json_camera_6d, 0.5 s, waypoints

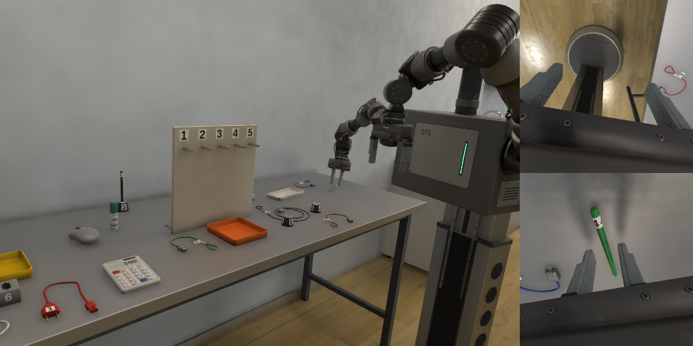R 401 50 1982, -22 97 -8, 88 17 -44, 31. L 376 -29 1110, -7 97 23, -46 -23 86, 110. Base. Camera 503, 7 -97 -23
{"right": {"position": [0.401, 0.050, 1.982], "rotation": [0.417, 0.171, 0.893, 0.881, 0.166, -0.443], "gripper": 0.031}, "left": {"position": [0.376, -0.029, 1.110], "rotation": [-0.886, 0.046, -0.461, -0.458, -0.232, 0.858], "gripper": 0.110}, "base": [0.000, 0.000, 0.000]}

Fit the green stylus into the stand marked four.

{"right": {"position": [0.399, 0.067, 1.985], "rotation": [0.417, 0.169, 0.893, 0.881, 0.166, -0.443], "gripper": 0.031}, "left": {"position": [0.376, -0.029, 1.110], "rotation": [-0.886, 0.046, -0.461, -0.458, -0.232, 0.858], "gripper": 0.110}, "base": [0.000, 0.000, 0.000]}
